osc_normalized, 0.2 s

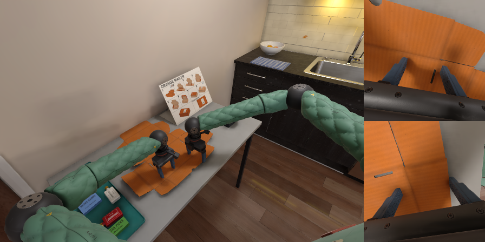R 754 -9 20, -11 -4 -99, -92 -37 11, 97. L 730 174 22, -16 -7 -98, -38 93 0, 70. Base. Camera 130 330 816, 73 -31 -61, -41 -91 -4

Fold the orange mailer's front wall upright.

[0.022, 0.011, 0.043, -0.091, 0.223, 0.000, -0.65, 0.002, 0.002, -0.002, 0.000, 0.000, 0.000, -0.27, 0.000, 0.000, 0.000]
